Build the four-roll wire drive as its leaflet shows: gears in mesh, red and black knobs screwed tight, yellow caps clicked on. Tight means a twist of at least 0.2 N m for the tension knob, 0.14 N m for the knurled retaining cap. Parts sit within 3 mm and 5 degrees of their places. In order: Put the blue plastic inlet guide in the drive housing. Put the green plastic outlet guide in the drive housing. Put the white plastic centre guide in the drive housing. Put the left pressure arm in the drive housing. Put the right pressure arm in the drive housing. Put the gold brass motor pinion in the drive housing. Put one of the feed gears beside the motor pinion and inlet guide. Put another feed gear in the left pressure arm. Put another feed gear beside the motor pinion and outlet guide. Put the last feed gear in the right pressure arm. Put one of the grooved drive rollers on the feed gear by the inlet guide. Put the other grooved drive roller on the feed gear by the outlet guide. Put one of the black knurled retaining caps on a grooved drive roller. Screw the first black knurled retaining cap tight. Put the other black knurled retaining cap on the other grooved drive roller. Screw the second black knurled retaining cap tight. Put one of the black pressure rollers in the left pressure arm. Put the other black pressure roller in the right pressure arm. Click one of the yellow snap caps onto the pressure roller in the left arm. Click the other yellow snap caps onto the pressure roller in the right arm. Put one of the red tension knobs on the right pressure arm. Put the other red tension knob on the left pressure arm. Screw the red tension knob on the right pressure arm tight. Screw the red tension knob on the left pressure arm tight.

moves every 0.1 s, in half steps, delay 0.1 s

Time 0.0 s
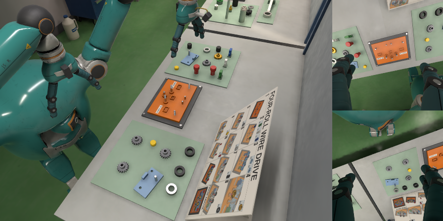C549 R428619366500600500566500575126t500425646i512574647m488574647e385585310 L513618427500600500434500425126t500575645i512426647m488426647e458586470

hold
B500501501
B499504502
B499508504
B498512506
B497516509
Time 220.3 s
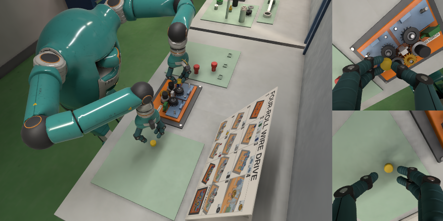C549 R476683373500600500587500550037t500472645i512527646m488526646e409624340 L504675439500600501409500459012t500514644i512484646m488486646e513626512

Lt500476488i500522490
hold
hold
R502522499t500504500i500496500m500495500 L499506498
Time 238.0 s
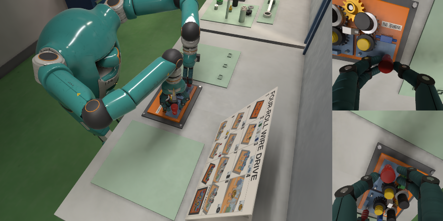C549 R500679407500600500400500493035t500473645i512525646m488525647e443631360 L516679448500600500527500596021t500518645i512480646m488480647e514621523

hold
hold
R500500500500502500500t500504500i500496500m500496500 L500502500502502499500
R500500500500504500500t500505500m500495500
R500500500500504500500i500496500m500495500 L499502498500504500500
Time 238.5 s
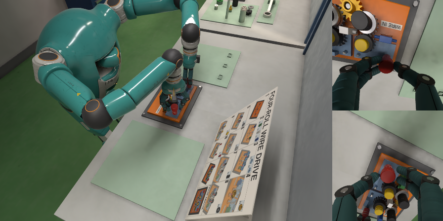C549 R500679407500600500400500494031t500475645i512524646m488523647e443631360 L516679448500600500528500596021t500518646i512480646m488480646e514622523

R500500500500512500500t500505500i500496500m500495500 L499502498501512502500
R502500499500548500500t500502500i500496500m500495500 L499502498501548502500
R501500497500588500500t500499500i500496500m500495500 L499504498500588500500
R499500498502606499500t500501500i500499500m500499500 L499504498500608500500
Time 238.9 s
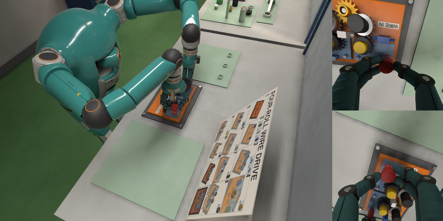C549 R500679407500600500402500520024t500479646i512520647m488519647e443631360 L517679448500600500551500586021t500519646i512481646m488480646e514622523

R499500498502608499500t500506498i500498499m500496498 L497502497501610502500
R499502498501610502500t500511496i500496498m500493497e499496498 L497502497501610502500e500502496
R499502498501610502500t500512496i500493498m500490497 L497504497501612502500
R500500500500610500500i500493498m500491497 L497502497501612502500
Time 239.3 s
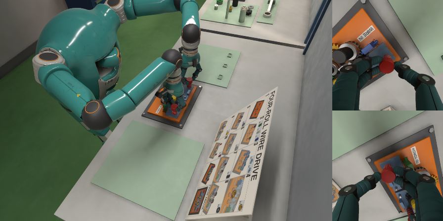C549 R500679407500600500448500585021t500480645i512519646m488519646e443631360 L517679448500600500597500522021t500519646i512481646m488481646e514623522

R500500500500610500500t500510497 L497502497499612503500
R498500501500608500500 L495504498499610503500
R498500501500610500500e497496499 L496504500501612502500
R500500500502610499500t500508497i500494498m500492497 L496504500501612502500
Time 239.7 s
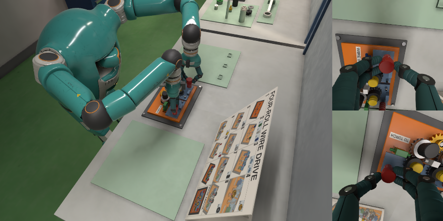C549 R499679407500600500527500596021t500481645i512519646m488519646e443631360 L517679447500600500583500444021t500519646i512481646m488481646e514625522

R500500500503610501500t500509497m500491497 L496504500501612502500
R500500500501610502500i500493498 L494504500501612502500
R500500500500610500500e500496500 L494504502501610502500
R500500500500610500500 L494504502499610503500
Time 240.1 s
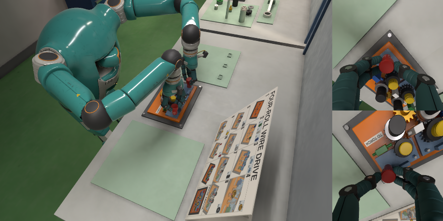C549 R499679407500600500589500546021t500480645i512518646m488519646e443631360 L517679447500600500514500401021t500519646i512481646m488481646e514626522

R500500500500610500500 L496504502499612503500
R500500500500608500500 L496504502501612502500
R500500500500610500500e499496498 L497504503501612502500e500498500
R500500500502610499500 L497504503501610502500
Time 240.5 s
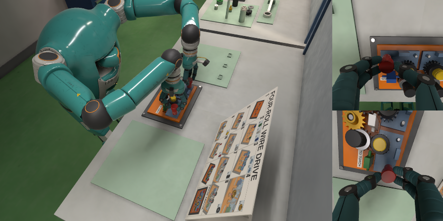C549 R499679408500600500594500466021t500480645i512518646m488519646e443631360 L516679447500600500437500423021t500519646i512481646m488481646e514626522

R502500499502610499500 L497504503500610500500
R502500499501608502500 L497504503501610502500
R500500500501610502500e500496500 L499504503501612502500
R500500500500610500500 L499504503501612502500
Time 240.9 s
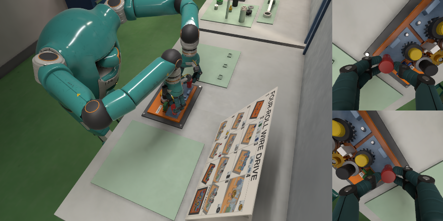C549 R499679408500600500539500408021t500480645i512518646m488518646e443631360 L516679447500600500400500493021t500519646i512481646m488481646e514627522

R499500498500610500500t500507498i500496499m500494498 L499504503501612502500
R499500498500610500500t500508497m500493498 L501504502501610502500
R499500498501602502500t500509497i500495498 L501504502501602502500
R500500500501564502500t500511497i500494498m500492498e500494500 L500504500500566500500
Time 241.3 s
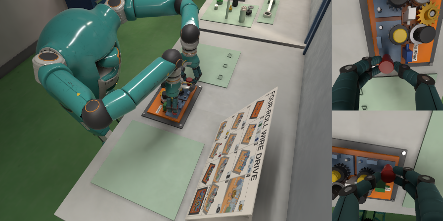C549 R500679408500600500459500409021t500480645i512518646m488518646e443631360 L516679448500600500427500568021t500519646i512481646m488481646e514628522

R500500500500522500500t500511496 L500504500500524500500
hold
R499500498500500500500t500507498i500496499m500494498
L500500500500500500500
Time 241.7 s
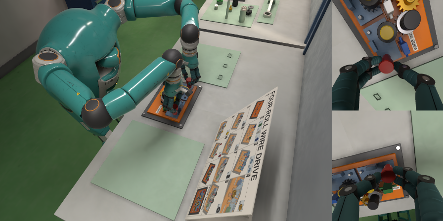C549 R500679408500600500443500418021t500480646i512518646m488518647e443630360 L516679448500600500441500581021t500519646i512481646m488480646e514628523

Lm500507499
Rt500508497
hold
L500500500
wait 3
Lt500489496m500507498
R500500500500498500500t500504499i500498499m500497499 L500502500t500495498i500504499m500504499
R500500500500490500500t500499500i500501500m500501500 L499504498501490502500t500501500i500499500m500499500
R500500500500452500500t500498500i500502500m500502500 L499504498501452502500t500502500i500498500m500498500
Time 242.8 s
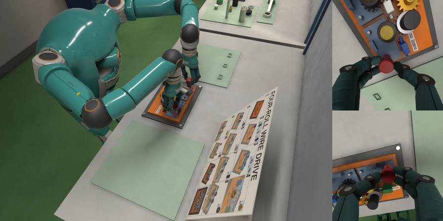C549 R500679408500600500445500416023t500479646i512519646m488519647e443630360 L516679448500600500439500579023t500520646i512480646m488480647e514628523

R498500501500412500500t500497500i500503500m500503500 L499504498502412499500t500502500i500497500m500497500
R498500501500394500500t500497500i500504500m500504500 L499502498501394497500t500503500i500496500m500496500
R500500500499390498500 L499500498499390498500t500505500i500496500
R500500500499390498500m500503500e500496500 L500500500500390500500i500498500m500498500
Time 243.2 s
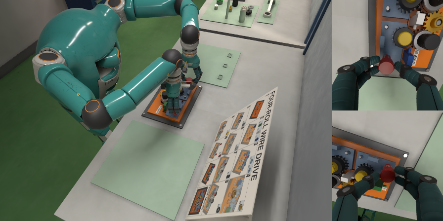C549 R499679408500600500515500401030t500475646i512523646m488522647e443631360 L516680447500600500402500518030t500523646i512476646m488476647e514628522

R498500501500390500500i500502500 L500500500500390500500
R500500500500390500500 L499500498501390497500
R500502500500390500500 L499500498501390497500
R500500500499390498500 L502498499500390500500
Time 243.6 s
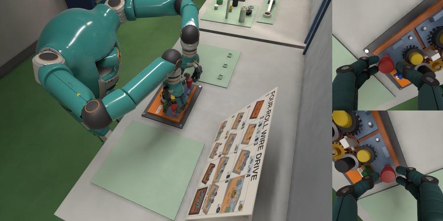C549 R499679408500600500583500444032t500475646i512524646m488524647e443631360 L516680447500600501420501440034t500526646i512475646m488475647e514628522

R499500498499390498500e499496498 L502500499500388500500e499490503
R499500498500390500500 L502500499499390498500
R500500500500388500500 L500500500501390497500
R500500500500388500500 L500500500502390499500
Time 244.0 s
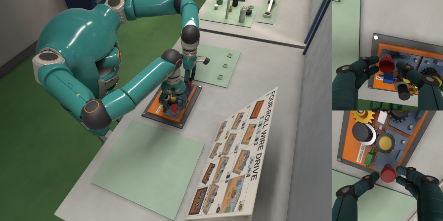C549 R499679407500600500597500524032t500475646i512524646m488524647e443631360 L516680447500600500491500400034t500526646i512475646m488475647e514626522

R501500497497390499500 L502500499500390500500
R501500497497390499500e500494500 L502500499499390498500
R500500500500390500500 L501500502499390498500
R500500500500390500500 L501500502500388500500
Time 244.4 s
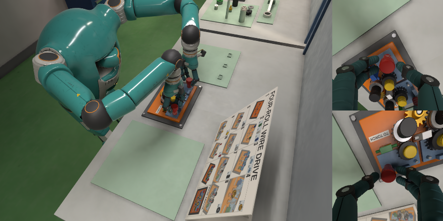C549 R499679407500600500548500588032t500475646i512524646m488524647e443631360 L516680447500600500567500426034t500526646i512475646m488475647e514626522

R502500499500390500500 L501500502502390499500
R503500501500390500500 L500500500502390499500
R500500500499390498500e500496500 L500500500499390498500
R500502500499390498500 L501500502499390498500
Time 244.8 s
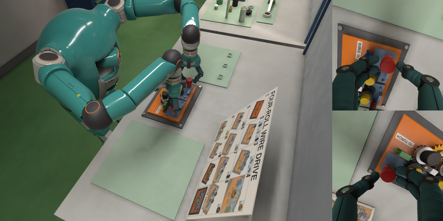C549 R500679407500600500467500595032t500475646i512524646m488524647e443631360 L516680447500600500600500500034t500526646i512475646m488475647e514626522

R501500502498390501500 L499500503502390499500
R501500502498390501500 L498500501500390500500e500490500
R501500502499390498500 L500500500500390500500
R500500500499388498500e497496499 L500500500500390500500
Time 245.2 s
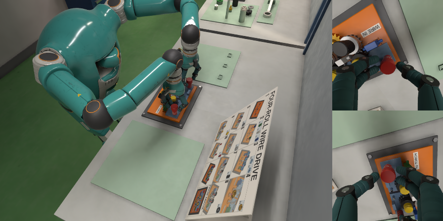C549 R500679408500600500405500530032t500475646i512524646m488524647e443632360 L516680448500600500560500580034t500526646i512475646m488475647e514624523

R500498500500396500500 L498500501502396499500
R500500500500436500500 L498500501500436500500
L500502500500476500500
hold
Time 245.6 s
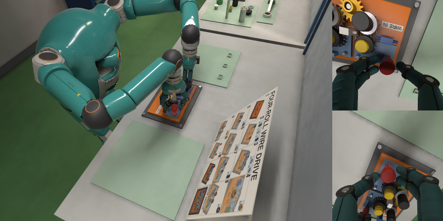C549 R500679407500600500400500491032t500475646i512524646m488524647e443632360 L516680448500600500524500597034t500526646i512475646m488475647e514623523

hold
R500498500500502500500t500505500i500496500m500496500 L500500500500504500500t500495499i500504500m500505499
R500500500500510500500m500495500 L500500500500512500500t500494499m500506499
R500500500500548500500t500505500i500496500m500495500 L500500500500548500500i500505500
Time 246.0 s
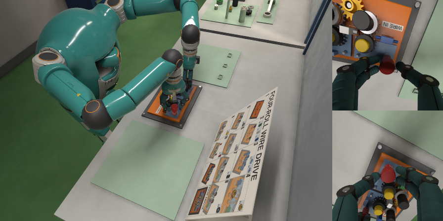C549 R500679407500600500400500495027t500478646i512522646m488522647e443631360 L516680448500600501528500596027t500522645i512478646m488478646e514623523

R500500500501588502500t500501500i500496500m500495500 L500500500500588500500t500496500i500505500m500505500
R499500498501606502500i500496500m500495500e499496498 L499500498498606501500t500501500i500505500m500499500
R499502498500610500500t500502499i500501500m500499499 L501500497499610503500i500505500
R499500498500610500500t500507498i500498499m500497498 L502500499501610502500i500505500
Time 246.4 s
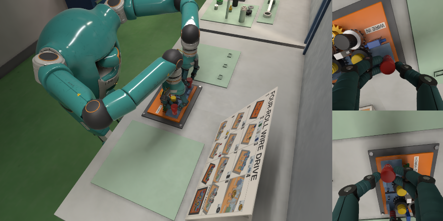C549 R500679407500600500422500563024t500478646i512519647m488519647e443631360 L516680448500600500585500553025t500523646i512483647m488480646e514625523

R499500498500610500500t500511496i500496498m500494497 L501500497500610500500t500497499i500501499m500502499
R500500500500610500500t500513496i500493498m500491498 L499502498500610500500t500492498i500504498m500506499
R498500501500610500500i500493498m500490497e500496500 L500502500500610500500t500488497i500507497m500508498
R498500501503610501500t500511496 L500500500499610503500i500509497m500507498
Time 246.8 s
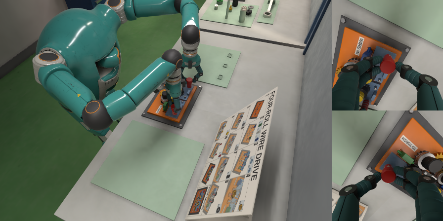C549 R500679407500600499493501600022t500480645i512519646m488519647e443631360 L516680447500600500596500474022t500521645i512482647m488482646e514626522

R498500501503612501500m500491497 L497500499499612503500t500491497m500505499
R498500501500610500500 L497500499500610500500t500490497m500506499e499498498
R499500503500610500500 L497500499500610500500
R501500502500610500500e500496500 L497500499501610502500i500510497m500506498
